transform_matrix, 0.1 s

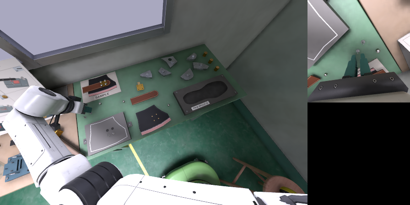R 792 432 40, 18 -10 -98, 51 86 0, 14. Base. Head -22 67. Camera 496 173 552, 36 -15 -92, -38 -93 0
matrix: -0.844 0.506 0.179 0.792 0.495 0.863 -0.104 0.432 -0.207 0.001 -0.978 0.040; gripper: 0.014
base: 0.000 0.000 0.000
head: -0.385 1.169

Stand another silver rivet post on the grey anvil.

matrix: -0.844 0.506 0.178 0.792 0.495 0.863 -0.104 0.431 -0.206 0.001 -0.978 0.026
head: -0.384 1.168
